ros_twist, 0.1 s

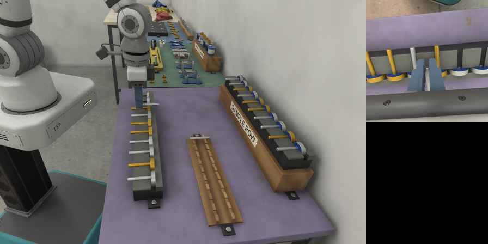R 406 40 66, 0 0 -100, -39 92 0, 7. Camera 653 -493 404, -17 81 -57, 97 25 7

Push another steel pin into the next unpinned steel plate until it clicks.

twist: {linear: {x: -0.144, y: 0.095, z: -0.007}, angular: {x: -0.01, y: 0.02, z: 0.04}}
gripper: {position: 0.000}
